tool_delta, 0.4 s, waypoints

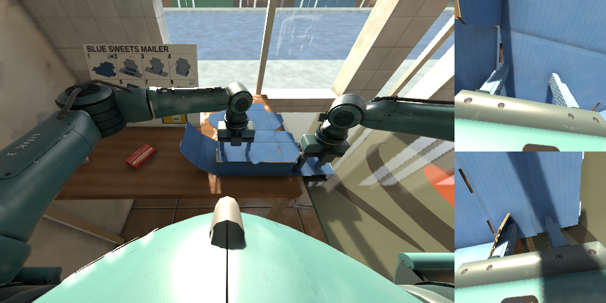R 265 403 292, 0 100 1, 100 0 -1, 50. L 27 407 355, 0 100 0, 100 0 -1, 74. Base. Head 0 49. Camera 422, 0 75 66, 100 0 0

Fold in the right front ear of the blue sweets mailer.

R520460500500500500526 L500500512500499500501 B500500500
